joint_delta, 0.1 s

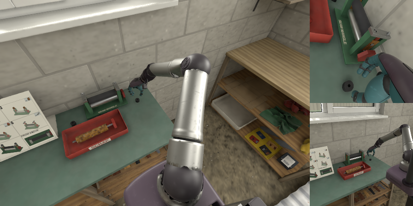R joints 40 66 35 72 6 38 -81, 656 -95 74, 0 0 -100, 64 77 0, 38, tips 15 20 124, 24 73 125, 6 73 125, -10 40 66, -22 39 59. Torso joints 763. Base. Camera 10 116 803, 55 -30 -78, -47 -88 0

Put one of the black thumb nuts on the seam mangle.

R499506499498499497498499t500500500i500500500m500500500r500500500l500500500 B500500500
